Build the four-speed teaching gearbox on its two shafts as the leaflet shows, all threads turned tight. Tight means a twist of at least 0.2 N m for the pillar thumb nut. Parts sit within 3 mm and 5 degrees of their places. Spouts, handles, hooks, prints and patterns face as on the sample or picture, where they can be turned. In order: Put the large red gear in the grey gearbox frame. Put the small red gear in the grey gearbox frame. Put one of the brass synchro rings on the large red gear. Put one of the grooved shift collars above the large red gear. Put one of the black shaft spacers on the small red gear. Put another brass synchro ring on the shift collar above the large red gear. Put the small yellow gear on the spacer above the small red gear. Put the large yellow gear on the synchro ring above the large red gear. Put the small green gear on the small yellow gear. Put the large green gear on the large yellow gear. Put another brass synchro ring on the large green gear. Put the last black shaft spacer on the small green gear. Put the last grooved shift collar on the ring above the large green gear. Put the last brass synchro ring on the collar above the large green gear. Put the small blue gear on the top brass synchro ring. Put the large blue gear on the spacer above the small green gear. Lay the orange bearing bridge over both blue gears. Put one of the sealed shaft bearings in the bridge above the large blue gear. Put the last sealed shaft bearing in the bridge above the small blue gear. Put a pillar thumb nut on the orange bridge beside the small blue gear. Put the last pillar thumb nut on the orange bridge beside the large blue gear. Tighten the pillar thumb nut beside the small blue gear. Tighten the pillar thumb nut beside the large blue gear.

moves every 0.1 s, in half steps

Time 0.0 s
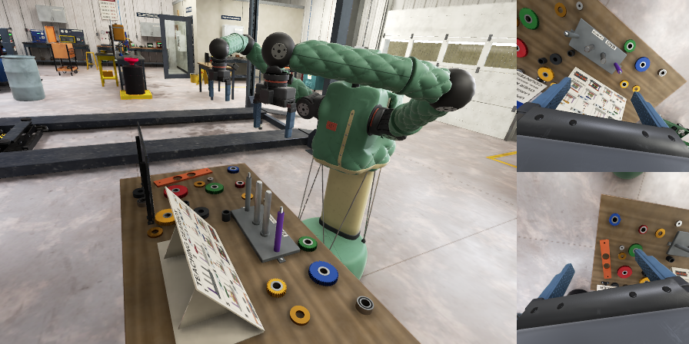C525 R456567587500600500573500431110e482508711 L513561446500600500573500431110e639524453

R504496499 L504498501
R502494502 L504494499
R502488502e494488485 L504488499e484498500
R504476501e494476485 L504478499e484486500
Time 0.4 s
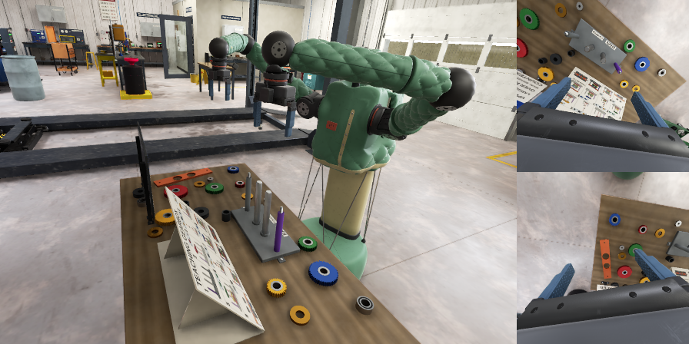C525 R456566587500600500573500431110e482507712 L513560446500600500573500431110e639523453

R504466499e494464485 L504466501e486476500
R504458501e494458485 L504458501e484470500
R504450501e496452484 L504450499e484464500
R504442499e496450484 L504444499e482462503
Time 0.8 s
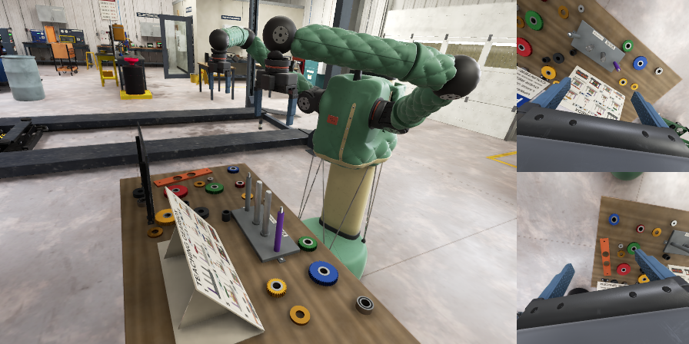C525 R456557587500600500573500431110e483499712 L513551446500600500573500431110e639515453

R502444500e495450482 L502444500e482460503
R502450500e494452485 L502452502e482462501
R504456501e494452485 L504456501e484464500
R504456501e494454485 L504456499e484466500
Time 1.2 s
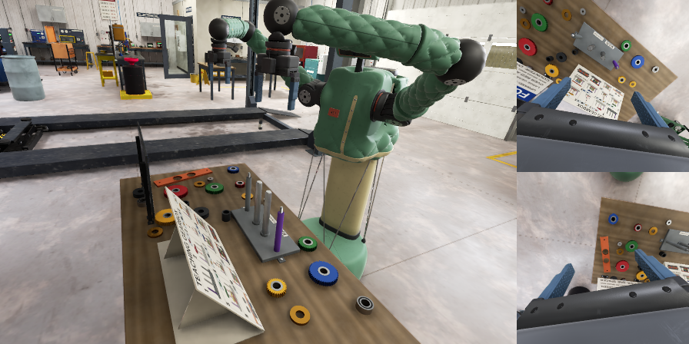C525 R456547587500600500573500431110e483490711 L513541446500600500573500431110e639505453

R504454499e494454485 L504454499e484464500
R504452499e493452483 L504454499e484462500
R504452501e494452485 L504452501e484462500
R504452501e494452485 L504452501e484464500
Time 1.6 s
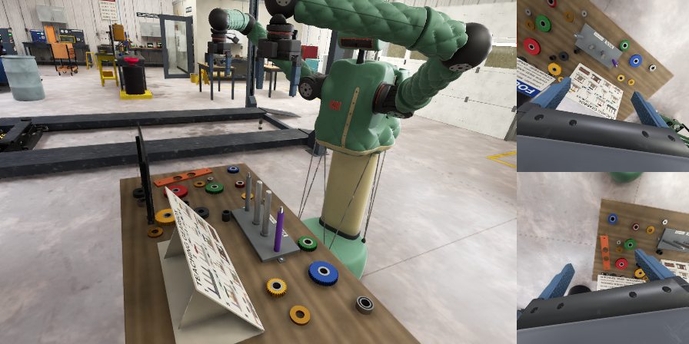C525 R456538587500600500573500431110e483480712 L513531446500600500573500431110e639496453

R504450499e493450483 L504452501e482462501
R504450499e493450483 L504454499e482462501
R504452501e493452483 L504454499e482462501
R502452502e494452485 L504452499e482462501
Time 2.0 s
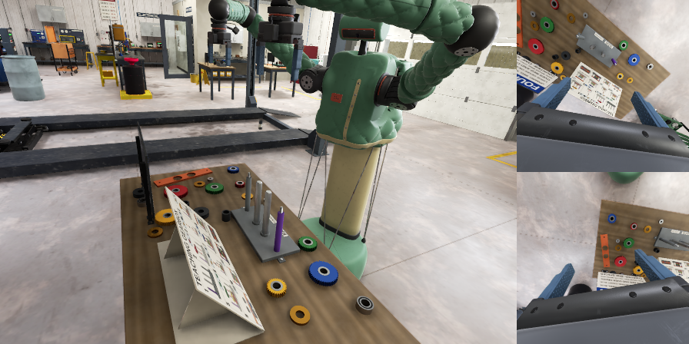C525 R456528587500600500573500431110e483471712 L513522446500600500573500431110e639486453

R504452501e493452483 L504452501e482462501
R504452499e493450483 L504452501e482462501
R504452499e493452483 L504454501e482464501
R504454499e493452483 L504454499e482464501
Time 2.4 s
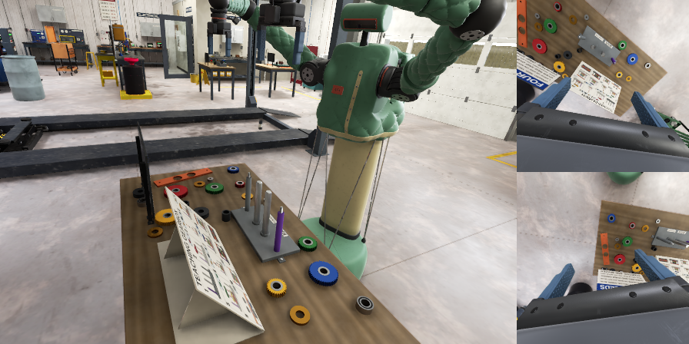C525 R456519587500600500573500431110e483461712 L513513446500600500573500431110e639477453

R504454501e493452483 L504454499e482464501
R504454501e493452483 L504454499e482464501
R504458501e493454483 L504458501e482466501
R504466501e491456483 L504466501e482468499
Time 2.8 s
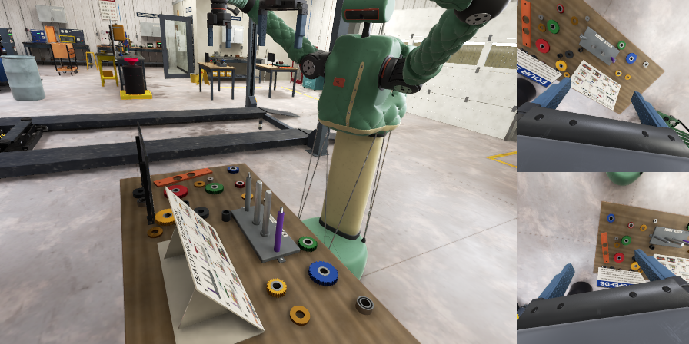C525 R456510587500600500573500431110e483452712 L513503446500600500573500431110e639468453

R504476499e491468483 L504478499e482480499
R502486500 L504488499
hold
hold
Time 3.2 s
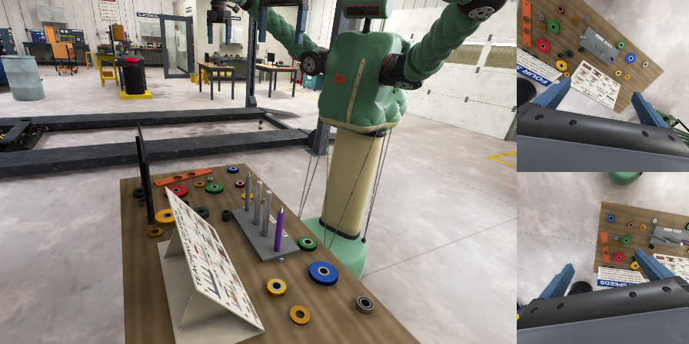C525 R456508587500600500573500431110e482449712 L513502446500600500573500431110e639464453

hold
R506494501
hold
R504494501
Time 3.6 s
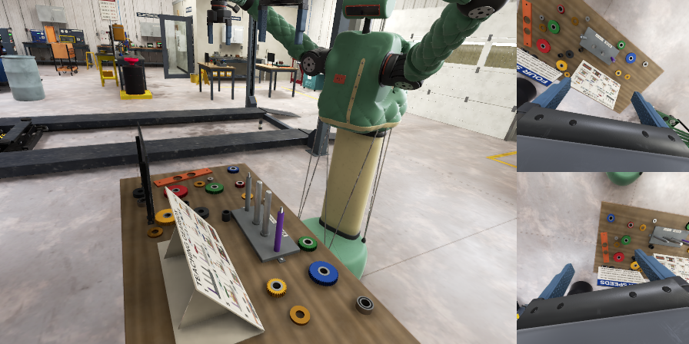C525 R456508587500600500573500431110e483448712 L513502446500600500573500431110e640464453

R503496504500502500500
R499496504498504500500
R495496507498508500500
R494494511498510502500
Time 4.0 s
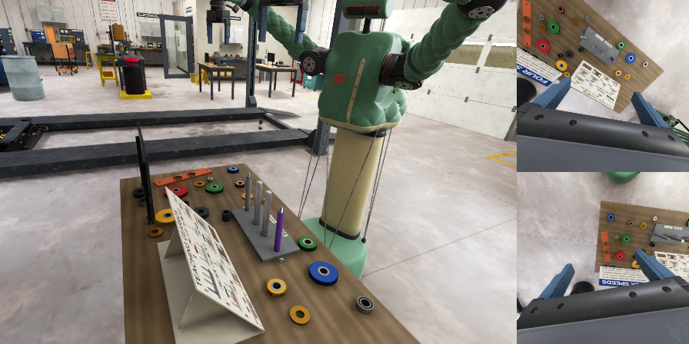C525 R455508588500600499570499428110e483449713 L513502446500600500573500431110e639464453

R492494515496512503500
R490496518494514501500
R487498520494518501500
R483496521494522501500
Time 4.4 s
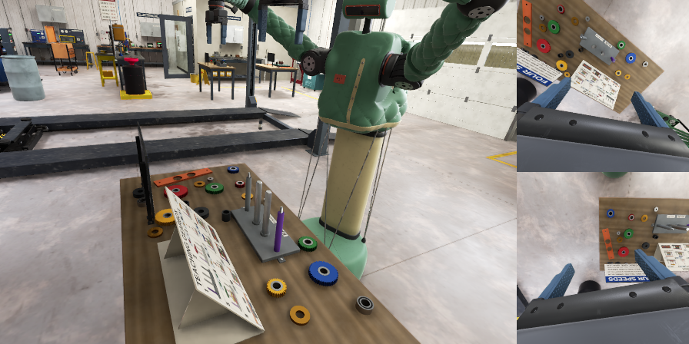C525 R452508592499600495561497421110e483452718 L513502446500600500573500431110e640464453

R479496523494524501500
R477498525492526499500
R477500525490526499500
R476502528490530499500
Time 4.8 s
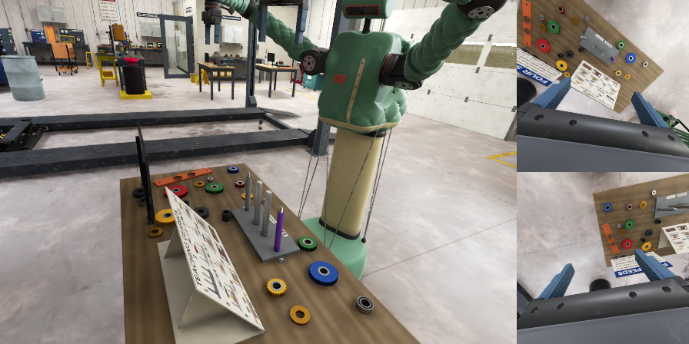C525 R447508596498599490547492412110e484458724 L513502446500600500573500431110e639464453

R476504530492532499500
R474506532490534497500
R474506532488536498500
R474510530487536496500
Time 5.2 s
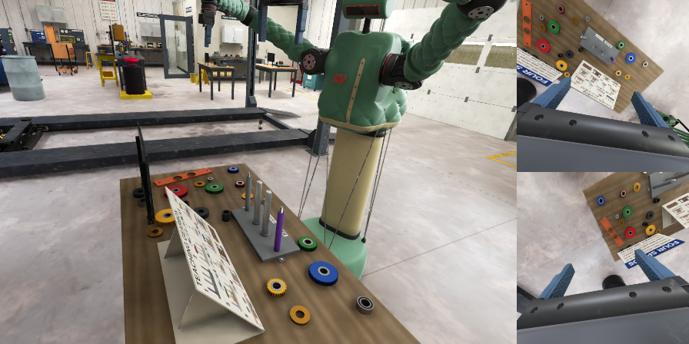C525 R440510604496598482520483404110e484467732 L513502446500600500573500431110e640464453

R474514528487538494500
R471516526487540494500
R471518526487540492500
R473522524486542490500
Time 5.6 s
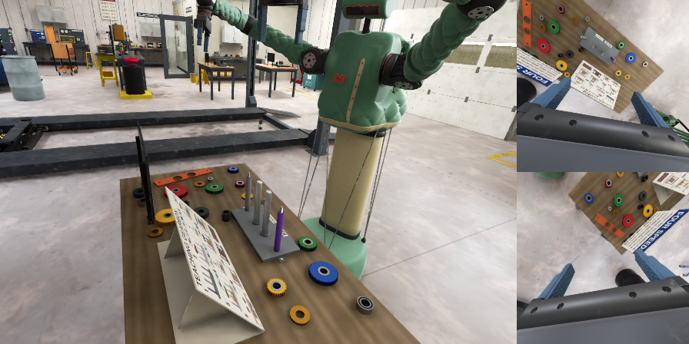C525 R433515609495596473490473404110e484480739 L513502446500600500573500431110e639464453

R475528520486542490500
R476532516486544488500
R475536512484544486500
R477540507486544484500
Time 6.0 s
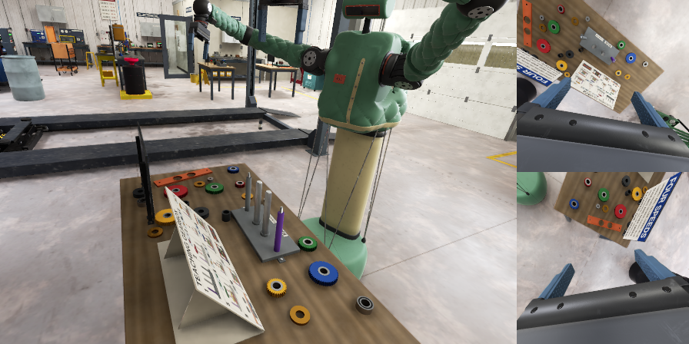C525 R427523611495593464458465416110e483495744 L513502446500600500573500431110e640464453

R480546503485544482500e492542503
R481548497487544480500e490542499
R484552490487542478500e480564491
R485554482487542478500e473584484
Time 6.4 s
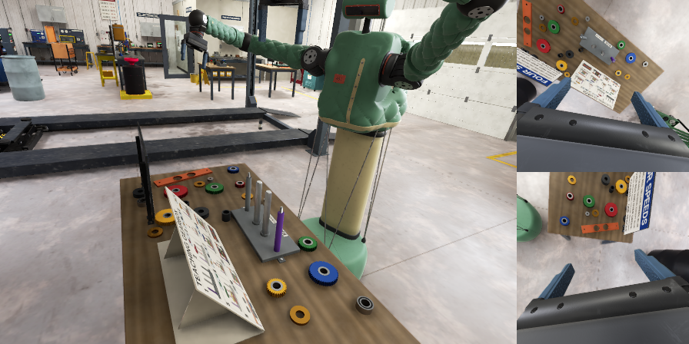C525 R422534609496590456429467438110e481505745 L513502446500600500573500431110e640464453

R488556473487542478500e466598477
R493558465488540475500
R495558454488540473500e457626456
R499556448490538473500e458616447
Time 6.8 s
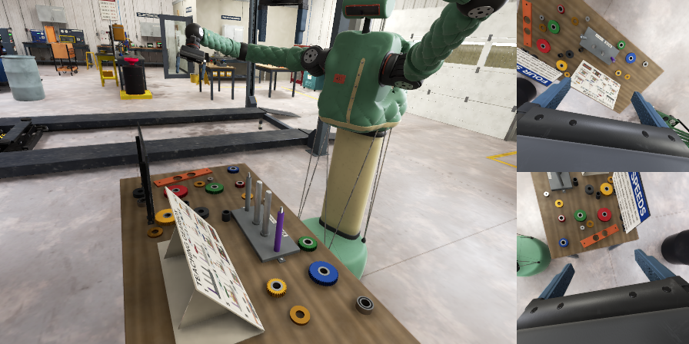C525 R419545602498586450410476462110e477519741 L513502446500600500573500431110e640464453

R503554439490536475500e462606445
R507552434493534477500e463590443
R508554432495534477500e465576440
R510550432497530480500e464564434
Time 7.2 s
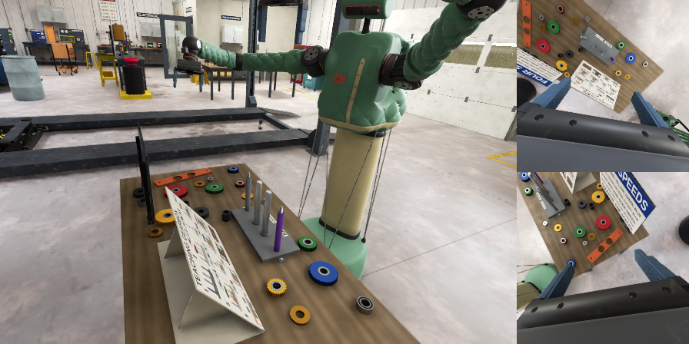C525 R419559587500583445401495491110e471534732 L513502446500600500573500431110e640464453

R513552434499528482500e466554434
R513556435502526484500e469548436
R513554439504524487500e471542438
R515556439505524489500e470534434
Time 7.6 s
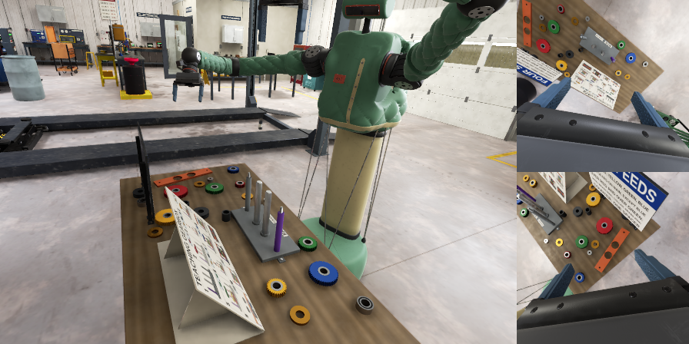C525 R421572573500584447401506510110e465542722 L513502446500600500573500431110e640464453

R515552439505522491500e470524434
R518548441505522493500e473520437
R520544443505520495500e472514433
R520542443505520495500e475512437 L504496501
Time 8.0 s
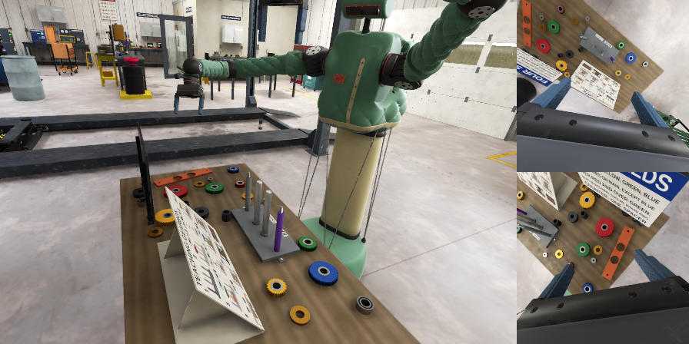C525 R424582561497586450403511524110e460544711 L513502446500600500573500431110e640464453

R520540445506520497500e474508435
R521536447504518497500e476506435
R519532451504516499500e476498435
R519528453504516499500e479496436
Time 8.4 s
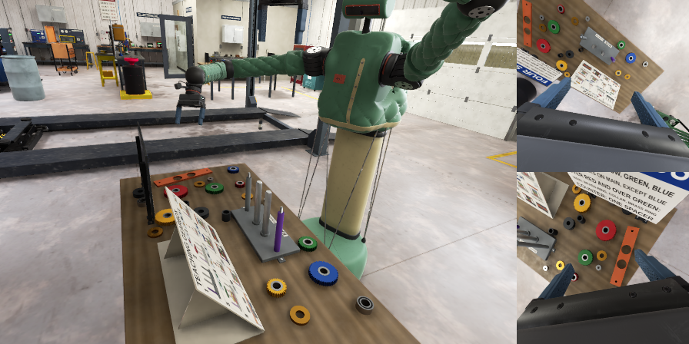C525 R427591548492588454408512538110e455544700 L513502446500600500573500431110e640464453

R519526453504516501500e479494436
R518524457502516502500e481492438
R518522459503516504500e481486440
R515518463503514504500e484486442
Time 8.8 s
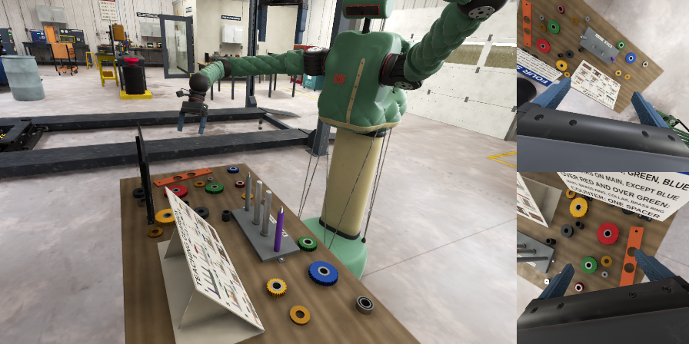C525 R431597539485589457413509549110e452541690 L513502446500600500573500431110e640464453

R514516468503512504500e485488441
R510514472501512504500e488488447
R510512472501512504500e488484447
R508510475501512504500e488482447
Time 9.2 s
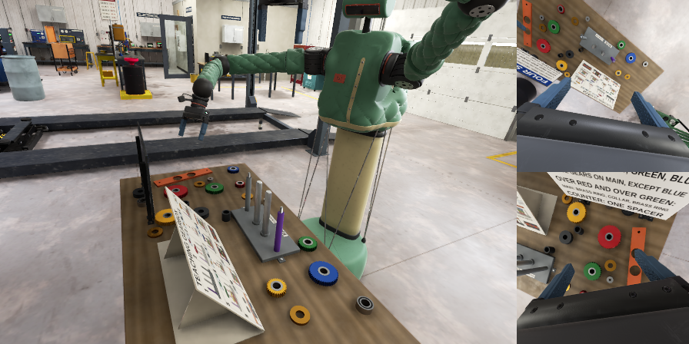C525 R432601533480589460418507557110e449536682 L513502446500600500573500431110e640463453

R507508477501510506500e489478451
R505506481501510506500e491484453
R504504483501510504500e492482461
R504504485499508504500e494486458
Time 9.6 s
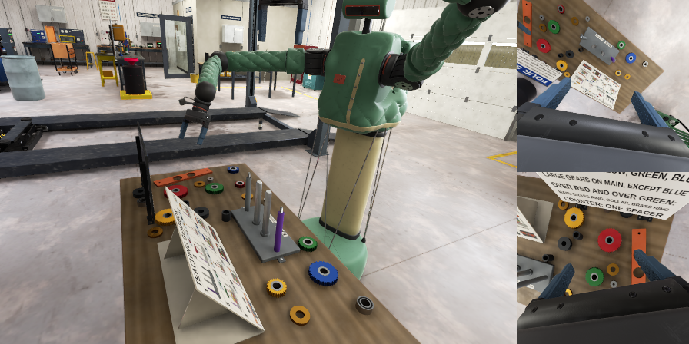C525 R432603529474589462422504563110e447531675 L513502446500600500573500431110e640464453

R504502487499506506500e495484462
R503502490501506504500e495484464
R501500492501506504500e495486466
R501500492501506504500e497490468
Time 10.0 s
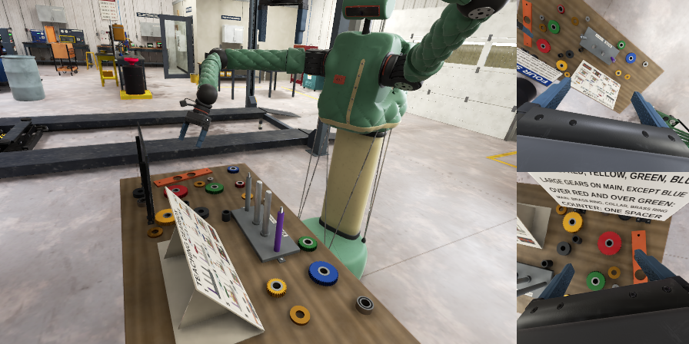C525 R432604526469587463425501566110e447527671 L513502446500600500573500431110e640464453

R503498493499504504500e497494468
R501496494498504502500e498494470
R502502498500504502500e498500474
Re499494476 Le478508501
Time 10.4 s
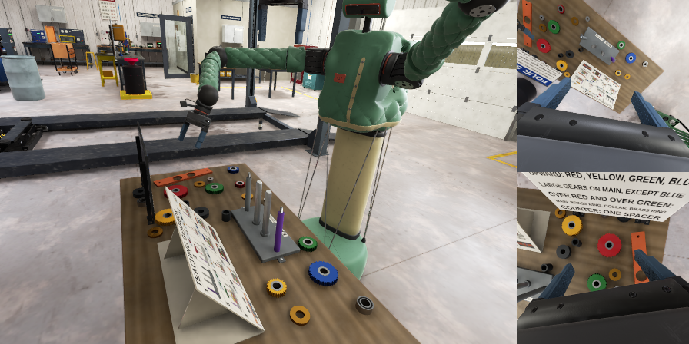C525 R432604525467587464427500568110e446525668 L513501446500600500573500431110e640463453

R504498499500502502500
hold
hold
hold
hold
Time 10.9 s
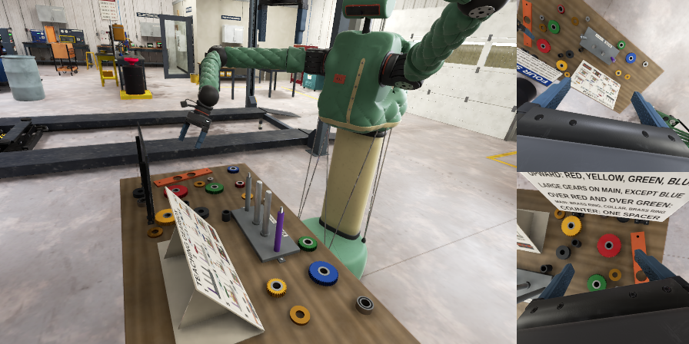C525 R432605525466587464427500569110e446524668 L513502446500600500573500431110e640464453

hold
R502496500
hold
R504494499
hold
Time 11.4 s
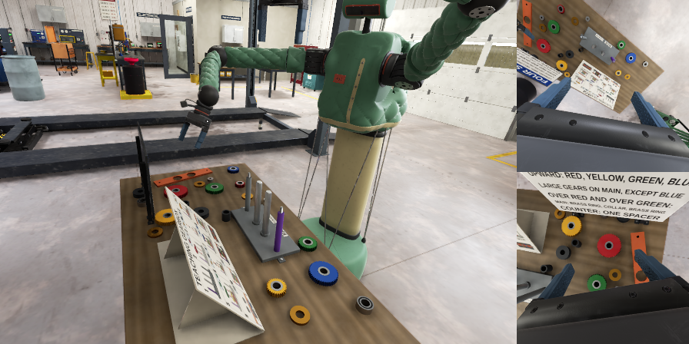C525 R432604525466587464427500569110e446524668 L513502446500600500573500431110e640464453

R504494501
hold
hold
R500504498498498502500 L503506506502498500460
R495514495496494503500 L502516514502494498460
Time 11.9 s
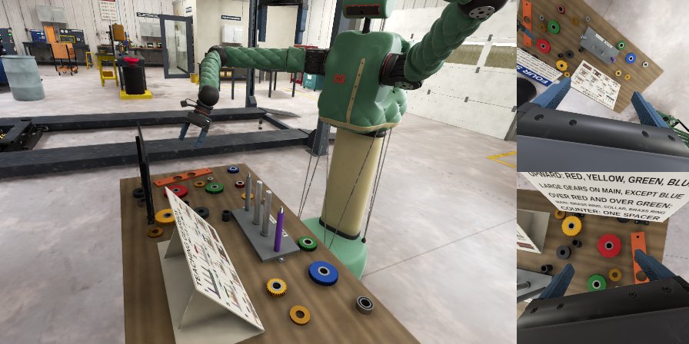C525 R432605525465586463427500568110e446524668 L513502446500600500573500432109e640464453

R489532492493488505500 L497534525504490497460
R482548486489484508500e500530486 L495550537507486495478
R473568484486478512500e500538488 L493568548511482492500
R471580478484474512500e502548484 L490576556511480492500e459534496
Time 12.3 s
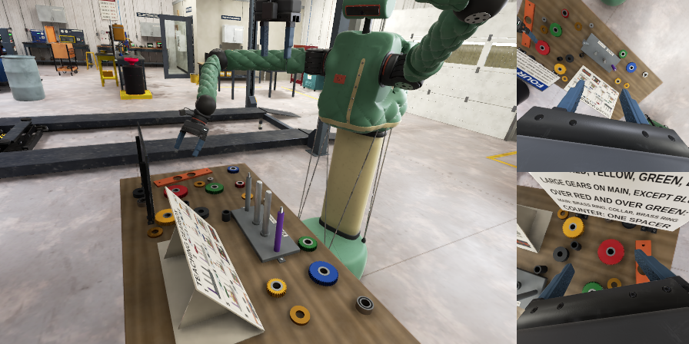C525 R428613523466583456421500561110e446529668 L512511452504600504578500438065e637468452

R466588477480472513500e503558481 L489586562513476492500e459538494
R468588476479472511500e505558477 L489586566513476492500e459540494
R473582480481474511500e504558475 L491588564513476494500e458550492
R477570483483478509500e506554471 L489584562515476494500e459550494
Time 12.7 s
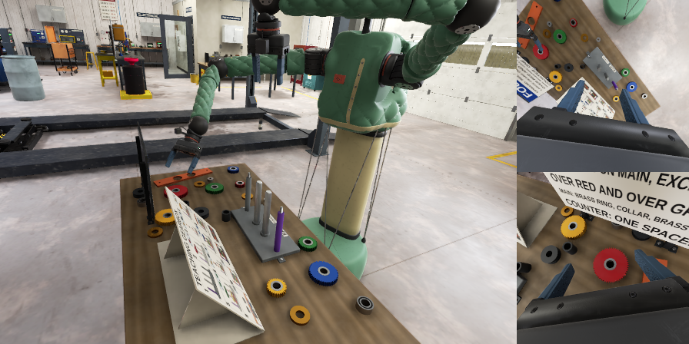C525 R420634517471572437409500542110e447540667 L508532467508599515589500454065e632474450

R486562490487486506500e506548471 L489584562515476494500e457552494
R495556495492492503500e506544471 L489586564516476496500e457556494
R502540498e504534471 L489584562516476496500e461556496
R502524500 L489582562516476496500e461560496
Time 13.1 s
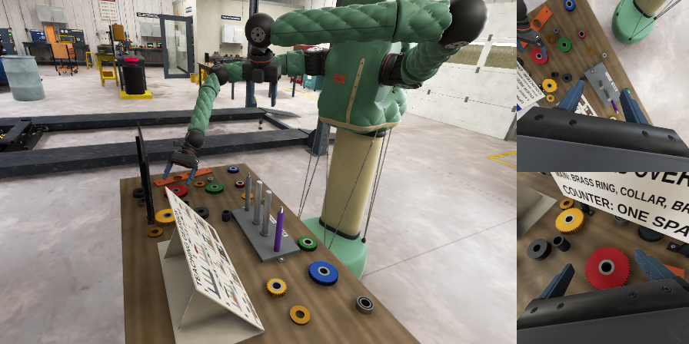C525 R418646516474567431406500535110e448548665 L505550480509596527595500470065e627483449

L487586565516476498500e459562496
L485584563514478500500e463560497
L487584561514478500500e465566497
L485586561516476500500e464566499
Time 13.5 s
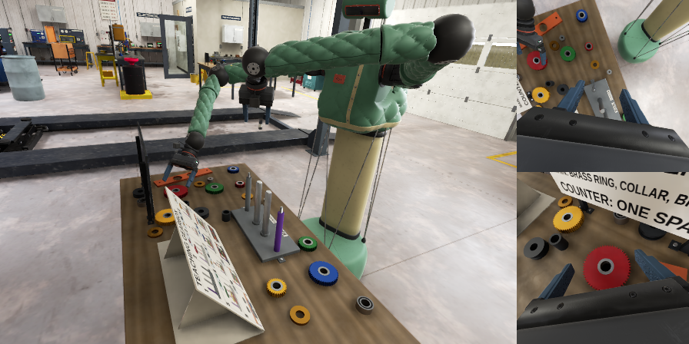C525 R418648516474567431407500536110e449549665 L502567492506593537599500485065e622494448

L485582561516476500500e467570499
L485584563516476500500e466572501
L485584561516476502500e468570503
L485586563514476502500e468574505
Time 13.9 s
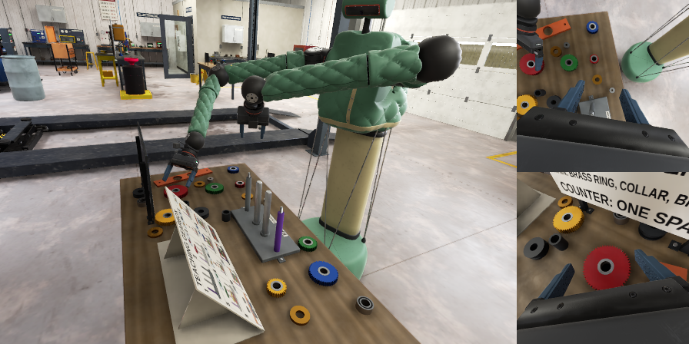C525 R418648516474567431407500536110e449549665 L498588507498587550600500505065e618505447

L485584561514476502500e472578504
R504498501 L484580559515476504500e473576506
L484582559515476506500
L483586561515476506500
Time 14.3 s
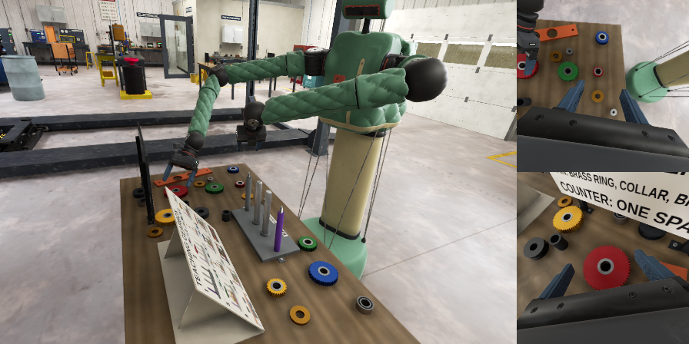C525 R418648516474567431407500536110e449550665 L494606519487581557598500522065e615519448

L483586563515476506500
L483584561515476506500
L484584559515476506500e476580518
L482584557513476506500
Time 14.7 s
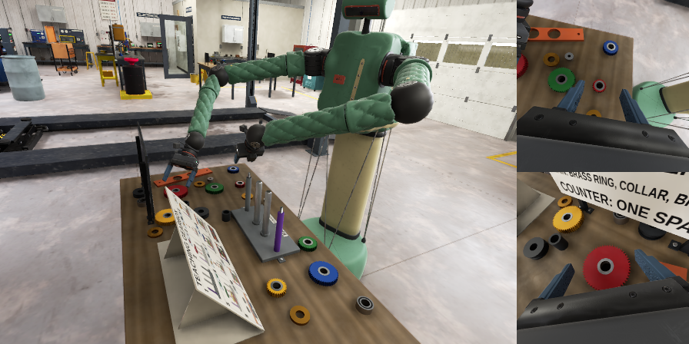C525 R418648516474567431407500536110e449549665 L490625532474574563592500539065e611534450

L483580551511478506500
L488578542509482507500
L492566529507488505500
L497554521505492503500
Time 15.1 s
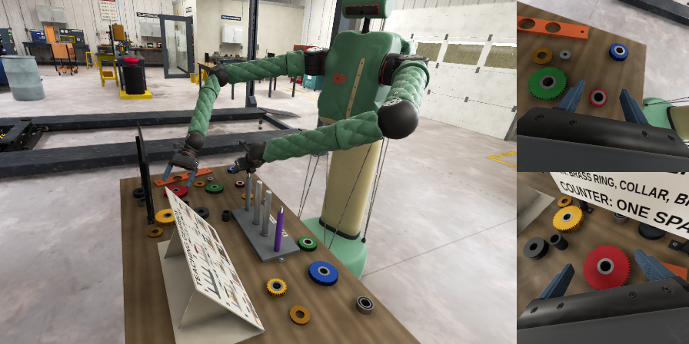C525 R418648516474567431407500536110e449549664 L487641542463568564587500550065e608547453

L499538510
L503522504500498502500
L502508500
hold
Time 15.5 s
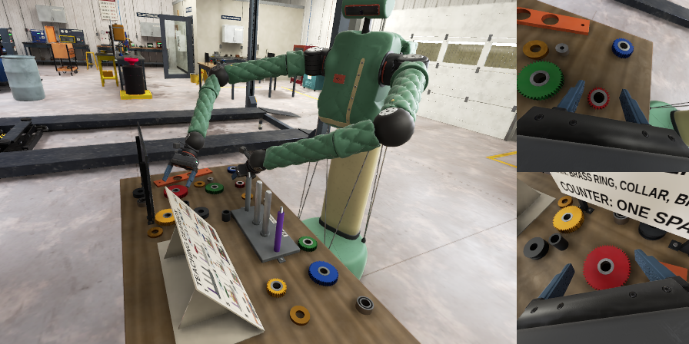C525 R418648516474567431407500536110e449549664 L486648543461567564585500552065e608553455

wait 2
L502498502
hold
L504496501
L504494501
L504494501
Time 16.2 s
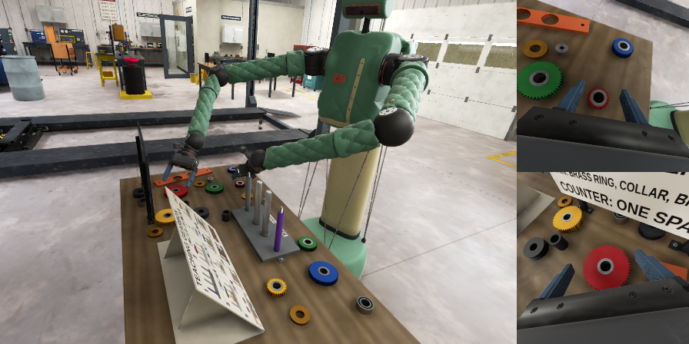C525 R418648516474567431407500536110e449549664 L486648543461567563585500552065e608553455

hold
hold
R504508497 L502508500
R503520495 L502522498
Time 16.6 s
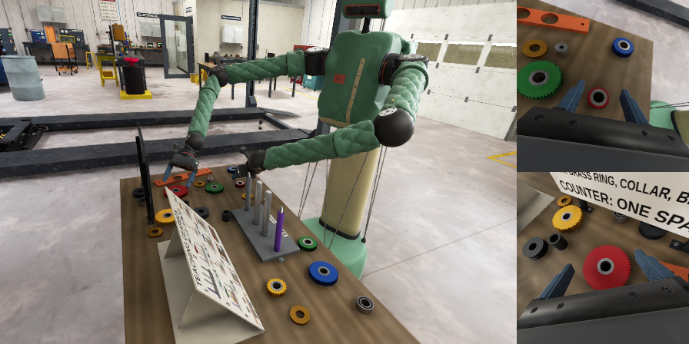C525 R418649515474567431407500536110e449550664 L486649543461567563585500552065e608553455

R501532496 L502534498
R501536496 L502538498500498500500e492540515
R504532497 L502532500e490534516
R504522499 L502522500e494530513
